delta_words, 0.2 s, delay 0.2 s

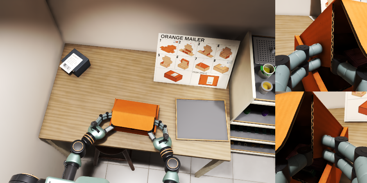R 80 1287 419, -30 22 93, 95 15 28, 1, tips 0 -10 146, 12 8 146, -12 8 147. L -137 1287 457, 61 23 76, 79 -14 -59, 1, tips 0 12 146, 12 -6 146, -12 -7 146. Base. Camera 1398, 0 91 42, 100 0 0

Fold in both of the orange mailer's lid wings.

R left 1 down 3 away 1 tipaway 1 ccw 1 close 1t500506497i500496499m500496499 L right 1 down 3 tipaway 1 cw 1 close 1t500487494i500507498m500509496 B500500500
